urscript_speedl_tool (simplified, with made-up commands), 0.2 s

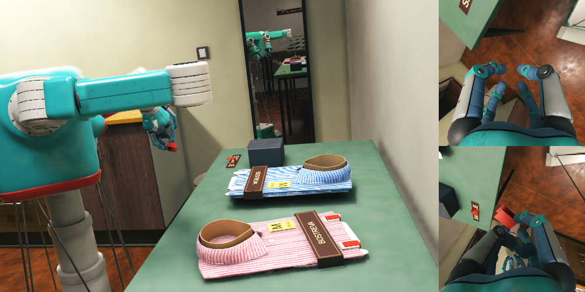R -201 301 1190, 19 92 34, -81 -5 59, 0, tips 0 23 85, 13 0 123, 0 22 123, -14 0 123. L -234 313 1463, 35 93 9, -22 18 -96, 28, tips 0 21 123, 21 0 123, 0 -21 123, -21 0 123. Base. Camera 1302, -4 27 96, 99 13 0

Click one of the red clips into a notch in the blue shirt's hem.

right: speedl(in_tool([-0.001, 0.002, -0.001, 0.00, 0.00, 0.00]), a=5)
right: rq_move(255)
right: set_thumb([0.000, 0.000, 0.000])
right: set_index([0.000, 0.000, 0.000])
right: set_middle([0.000, 0.000, 0.000])
right: set_ring([0.000, 0.000, 0.000])
left: speedl(in_tool([-0.004, 0.001, -0.003, 0.00, 0.00, 0.00]), a=5)
left: rq_move(198)
left: set_thumb([0.000, 0.000, 0.000])
left: set_index([0.000, 0.000, 0.000])
left: set_middle([0.000, 0.000, 0.000])
left: set_ring([0.000, 0.000, 0.000])
set_base([0.088, -0.007, -0.35])
